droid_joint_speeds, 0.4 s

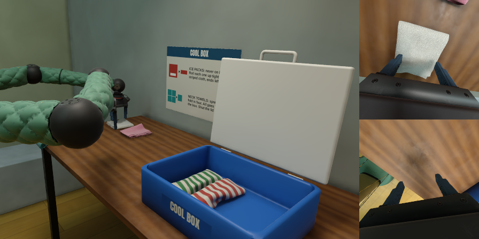R joints 117 76 -106 131 -82 93 5, 562 -382 175, 5 -2 -100, 76 -65 5, 81. L joints 96 19 -103 67 100 -82 126, 968 49 54, -1 0 -100, -98 18 1, 84. Torso joints 531. Camera -76 -1317 525, 74 61 -27, 64 -77 3

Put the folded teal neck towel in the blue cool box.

[0.02, -0.12, -0.04, 0.07, 0.00, -0.08, 0.03, 0.26, 0.00, 0.00, 0.00, 0.01, 0.00, 0.00, 0.01, 0.24, -0.001]
